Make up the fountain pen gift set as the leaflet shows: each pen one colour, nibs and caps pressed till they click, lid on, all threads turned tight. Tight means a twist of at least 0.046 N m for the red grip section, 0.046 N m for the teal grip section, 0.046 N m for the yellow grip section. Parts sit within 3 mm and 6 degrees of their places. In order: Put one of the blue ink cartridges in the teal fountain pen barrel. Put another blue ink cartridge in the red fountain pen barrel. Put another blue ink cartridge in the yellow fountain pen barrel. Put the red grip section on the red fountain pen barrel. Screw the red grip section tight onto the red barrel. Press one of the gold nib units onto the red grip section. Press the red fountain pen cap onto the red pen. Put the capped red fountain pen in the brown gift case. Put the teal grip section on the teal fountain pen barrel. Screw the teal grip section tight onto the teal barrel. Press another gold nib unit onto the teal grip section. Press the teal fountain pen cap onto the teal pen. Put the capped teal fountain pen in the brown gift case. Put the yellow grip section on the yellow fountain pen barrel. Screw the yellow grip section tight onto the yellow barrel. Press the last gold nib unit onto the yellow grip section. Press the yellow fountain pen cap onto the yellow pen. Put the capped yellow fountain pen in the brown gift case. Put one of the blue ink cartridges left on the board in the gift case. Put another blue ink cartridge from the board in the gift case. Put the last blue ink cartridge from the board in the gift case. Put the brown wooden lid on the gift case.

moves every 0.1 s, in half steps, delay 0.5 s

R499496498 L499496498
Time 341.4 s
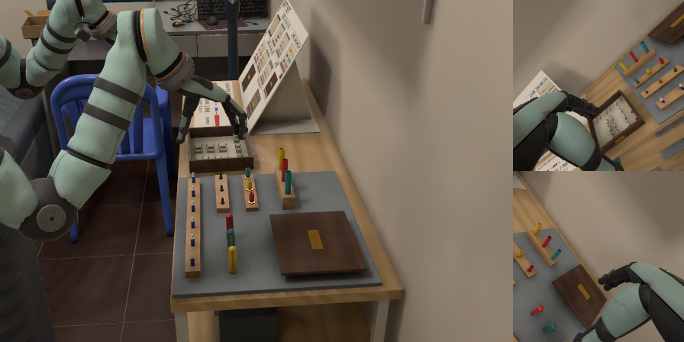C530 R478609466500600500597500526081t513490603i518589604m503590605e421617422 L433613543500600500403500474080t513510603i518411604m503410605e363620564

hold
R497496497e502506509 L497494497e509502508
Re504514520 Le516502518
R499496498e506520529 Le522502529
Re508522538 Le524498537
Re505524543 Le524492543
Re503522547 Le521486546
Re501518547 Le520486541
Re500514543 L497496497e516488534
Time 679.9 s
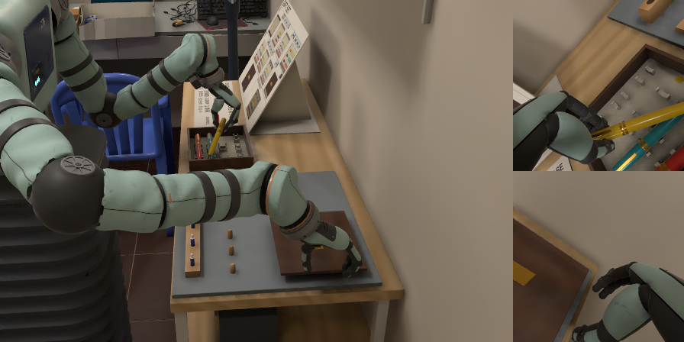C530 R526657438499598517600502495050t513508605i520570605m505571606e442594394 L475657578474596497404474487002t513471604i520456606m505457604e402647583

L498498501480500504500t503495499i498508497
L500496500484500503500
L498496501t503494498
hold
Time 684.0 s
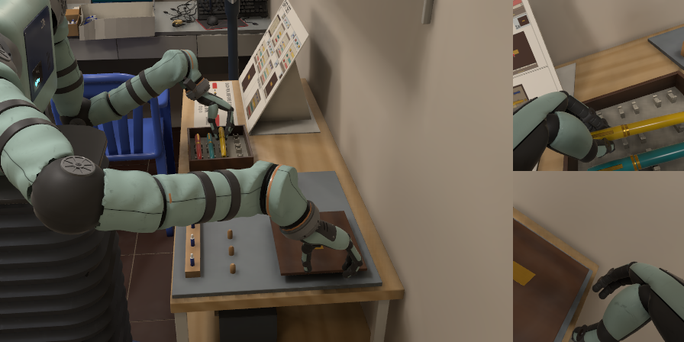C530 R526657439499598517600502495050t513508605i520570605m505571606e442594394 L475663578505590458409487462001t512471605i520456606m505458604e383651585

L498500501t503493498i498508497
L498500501t503491497
Lt504490497i497509497m500501500
Lt504488496i497510496
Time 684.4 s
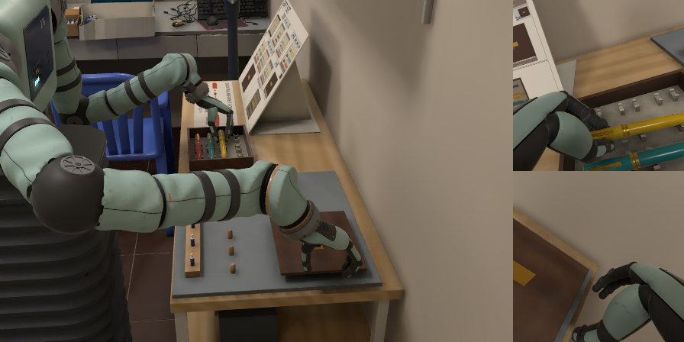C530 R526657439499598517600502495050t513508605i520570605m505571606e442595394 L475665578506589456409487461001t512470604i520456606m505458604e382650588

Lt504488496i497511495m500502499
Lt504487495i497512495
hold
Lt503492498i497509497m500498501
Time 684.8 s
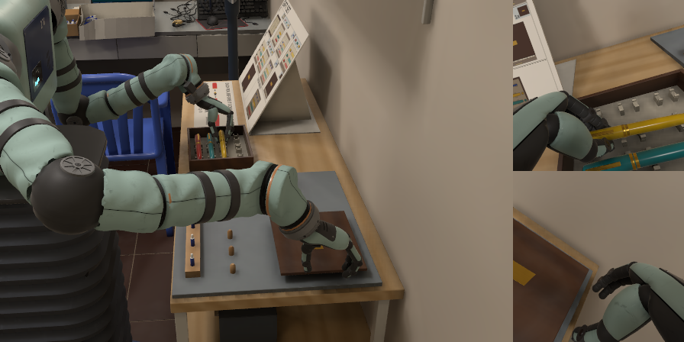C530 R526657438499598517600502495050t513508605i520570605m505571606e442595394 L475665578506589456409487461000t512469604i521455606m505459603e382650588

Lt503494498
Lt502494498i497509496
Lt501496499i499504498m500499500
Lt500498499i500499500m500501500
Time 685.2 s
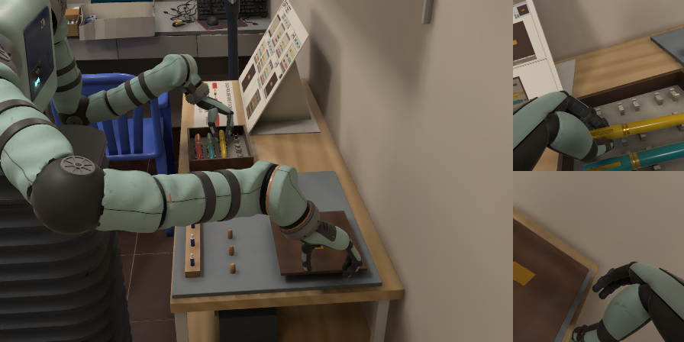C530 R526657439499598517600502495050t513508605i520570605m505571606e442595394 L475665578506589456409487461000t513468603i521456606m505460602e382650588

Lt500499499i500498500m500499500
Lt501501499i500498500m500498500
Lt501502500i500498500m500497500
Lt501504500i500496500m500495500
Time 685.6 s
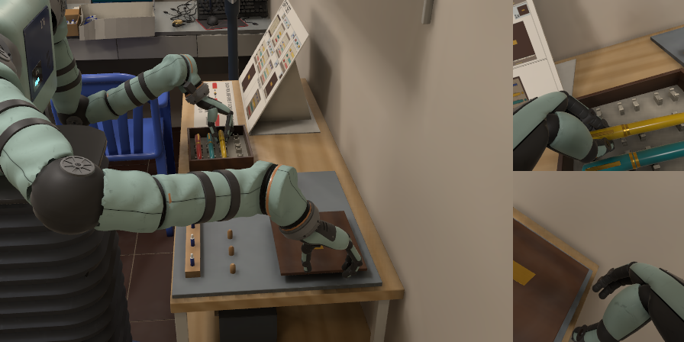C530 R526657438499598517600502495050t513508605i520570605m505571606e442595394 L475665578506589456409487461000t512470604i520456606m505459603e382650588

Lt500507501i499491500m501488502
Lm501485503
Lt500503501i500495500m501485504
Lt500500501m500487504
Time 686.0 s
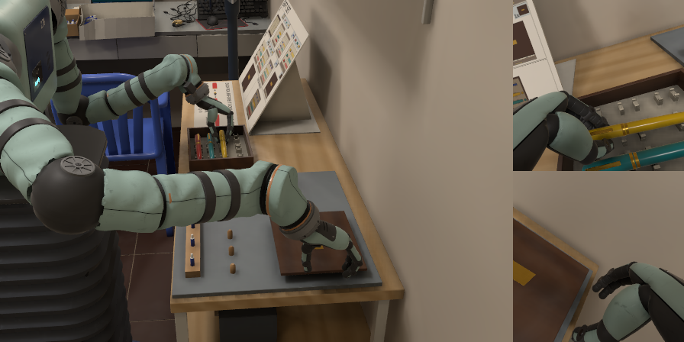C530 R526657439499598517600502495050t513508605i520570605m505571606e442595394 L475665578506589456409487461002t513471603i521453606m505458602e382650588

Lt500499500i500500499m500487503
Lm500488504
Lm500488504
Lm500488504
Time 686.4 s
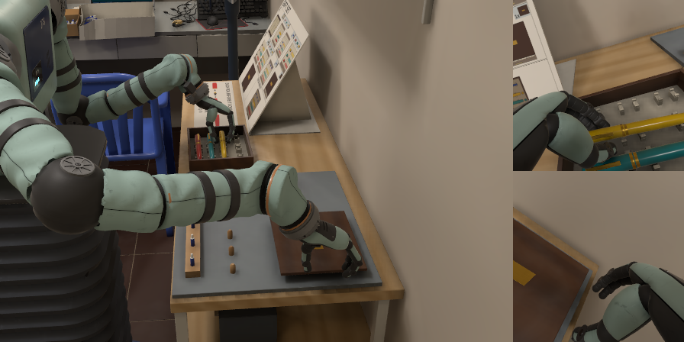C530 R526657438499598517600502495050t513508605i520570605m505571606e442595394 L475665578506589456409487461016t513477604i520445606m505450603e382650588

L503502503m500487504
Lt500495499i500502500m500496502
Lt501489497i499504499m500501500
Lt501486496i499506498m500504499
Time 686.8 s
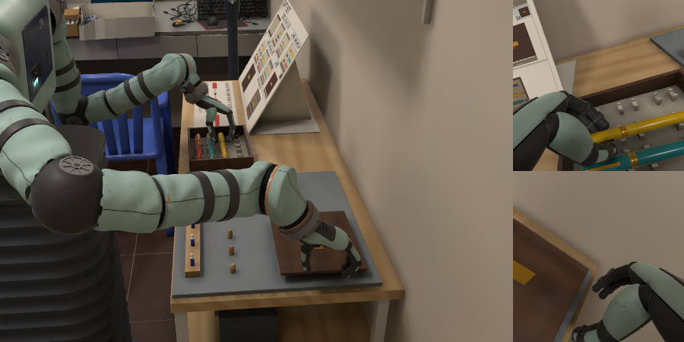C530 R526657438499598517600502495050t513508605i520570605m505571606e442595394 L474665578506589456409487461016t513475604i520446605m505447603e382650588

Lt501489497
Lt501492498i500502500m500501500
L498498501500500500500t501495499i500500501m500499501
hold
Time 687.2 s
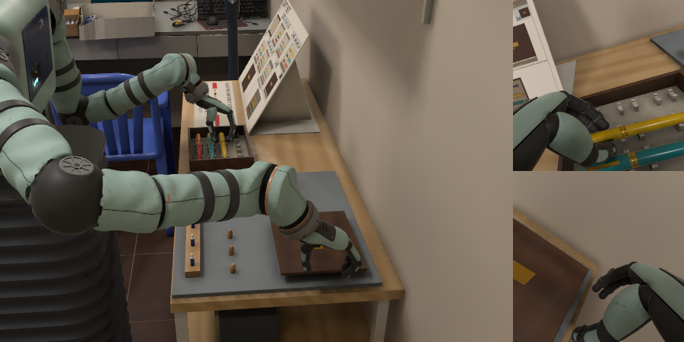C530 R526657438499598517600502495050t513508605i520570605m505571606e442595394 L475665578506589456409487461012t513472604i520447605m505447604e382650588

Lt501494499i500501500m500501501
Li500502499
hold
L498498501t502493498i500502500m500502500
hold
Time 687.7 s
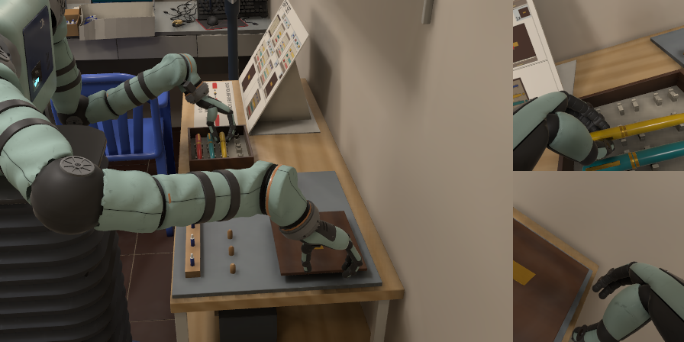C530 R526657439499598517600502495050t513508605i520570605m505571606e442595394 L475665578506590456409487461010t512471604i519449605m505448604e382650588

hold
hold
Lt501495499m500501500
Lt500499500i500501500
Lt500501500i500499500m500499500
